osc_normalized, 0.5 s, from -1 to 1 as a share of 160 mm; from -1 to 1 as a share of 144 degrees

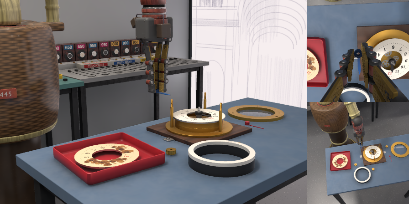R 421 370 139, 0 1 -100, -26 96 1, 14. Camera 1341 -67 334, -88 41 -23, 43 91 -1

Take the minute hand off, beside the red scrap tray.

[-0.095, -0.318, -0.515, 0.000, 0.000, 0.000, 1.00]
